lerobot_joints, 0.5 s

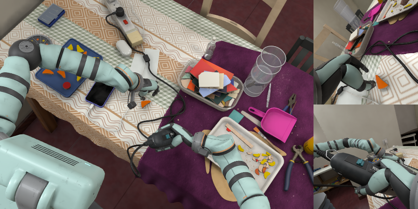R joints 90 55 -93 89 -16 65 124, 445 -24 159, -80 49 -34, 49 87 10, 13, tips 11 14 106, 21 47 104, 5 33 91. L joints 86 56 -84 97 70 -52 64, 602 127 38, 0 1 -100, -91 42 0, 17, tips 13 -19 104, 13 -59 105, 5 -37 62. Torso joints 170. Base. Camera 126 -202 1155, 38 23 -90, 63 -77 7
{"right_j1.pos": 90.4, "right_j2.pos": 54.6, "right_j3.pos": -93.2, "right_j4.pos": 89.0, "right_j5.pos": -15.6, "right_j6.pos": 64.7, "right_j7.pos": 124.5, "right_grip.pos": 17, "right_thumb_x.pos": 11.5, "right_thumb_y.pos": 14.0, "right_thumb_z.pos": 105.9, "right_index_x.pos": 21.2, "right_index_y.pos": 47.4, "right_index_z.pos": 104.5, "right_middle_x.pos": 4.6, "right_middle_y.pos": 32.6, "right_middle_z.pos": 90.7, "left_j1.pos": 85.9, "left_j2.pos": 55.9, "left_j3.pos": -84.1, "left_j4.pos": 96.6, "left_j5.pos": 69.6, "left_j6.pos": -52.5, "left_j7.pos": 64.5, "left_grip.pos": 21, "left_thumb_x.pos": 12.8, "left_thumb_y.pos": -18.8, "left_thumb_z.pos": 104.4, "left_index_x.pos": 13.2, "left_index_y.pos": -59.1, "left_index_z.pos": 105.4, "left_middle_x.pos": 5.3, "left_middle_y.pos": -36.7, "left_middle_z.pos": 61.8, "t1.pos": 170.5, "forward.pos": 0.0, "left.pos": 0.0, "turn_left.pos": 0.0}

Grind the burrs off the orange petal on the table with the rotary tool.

{"right_j1.pos": 90.6, "right_j2.pos": 54.7, "right_j3.pos": -93.3, "right_j4.pos": 89.2, "right_j5.pos": -15.7, "right_j6.pos": 64.5, "right_j7.pos": 124.6, "right_grip.pos": 0, "right_thumb_x.pos": 14.9, "right_thumb_y.pos": 28.6, "right_thumb_z.pos": 105.1, "right_index_x.pos": 16.9, "right_index_y.pos": 33.2, "right_index_z.pos": 98.8, "right_middle_x.pos": 5.1, "right_middle_y.pos": 29.4, "right_middle_z.pos": 87.0, "left_j1.pos": 83.4, "left_j2.pos": 57.4, "left_j3.pos": -81.1, "left_j4.pos": 88.2, "left_j5.pos": 106.8, "left_j6.pos": -43.1, "left_j7.pos": -3.0, "left_grip.pos": 20, "left_thumb_x.pos": 12.9, "left_thumb_y.pos": -19.6, "left_thumb_z.pos": 104.6, "left_index_x.pos": 12.7, "left_index_y.pos": -60.4, "left_index_z.pos": 105.6, "left_middle_x.pos": 5.2, "left_middle_y.pos": -36.0, "left_middle_z.pos": 62.3, "t1.pos": 170.6, "forward.pos": 0.0, "left.pos": -0.1, "turn_left.pos": 0.0}
